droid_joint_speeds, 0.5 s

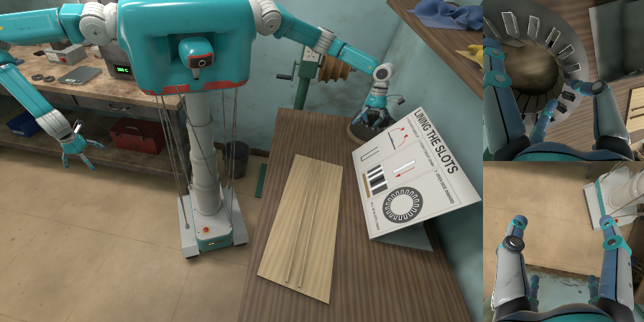R joints -11 91 -48 120 65 -51 8, 102 -485 918, -25 2 -97, 87 45 -21, 126, tips 0 -73 123, 72 0 123, 0 72 123, -72 0 123. L joints -20 67 18 71 -101 69 -30, 256 739 998, 25 -1 -97, 97 5 25, 32, tips 0 23 123, 96 0 108, 0 -23 123, -96 0 108. Torso joints 652. Base. Camera 933 -71 1605, -67 21 -71, 26 96 3

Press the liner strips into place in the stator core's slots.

[0.00, 0.00, 0.00, -0.01, 0.01, 0.00, -0.01, 0.00, 0.000, 0.000, 0.000, 0.000, 0.000, 0.000, 0.000, 0.000, 0.000, 0.000, 0.000, 0.000, -0.02, 0.00, 0.00, 0.05, -0.01, 0.00, 0.04, 0.73, 0.000, 0.000, 0.000, 0.000, 0.000, 0.000, 0.000, -0.002, 0.001, 0.000, 0.000, 0.000, 0.000, 0.000, 0.000, 0.000]
